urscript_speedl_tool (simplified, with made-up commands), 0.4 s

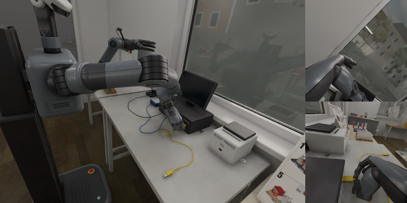R 198 482 667, 40 90 15, 19 7 -98, 0, tips 16 37 108, 24 51 109, 6 45 64, -14 43 56. L -20 103 994, 79 8 -61, -61 6 -79, 96, tips 17 13 122, 29 -106 123, 6 -107 125, -18 -107 121. Base. Camera 1316, 4 44 90, 100 -9 0

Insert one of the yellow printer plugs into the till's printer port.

right: speedl(in_tool([0.018, -0.010, 0.009, 0.00, 0.00, 0.00]), a=5)
right: rq_move(255)
right: set_thumb([0.000, 0.000, 0.000])
right: set_index([0.000, 0.000, 0.000])
right: set_middle([0.000, 0.000, 0.000])
right: set_ring([0.000, 0.000, 0.000])
left: speedl(in_tool([0.000, 0.000, 0.000, 0.00, 0.00, 0.00]), a=5)
left: rq_move(0)
left: set_thumb([0.000, 0.000, 0.000])
left: set_index([0.000, 0.000, 0.000])
left: set_middle([0.000, 0.000, 0.000])
left: set_ring([0.000, 0.000, 0.000])
set_base([0.000, 0.000, -0.002])
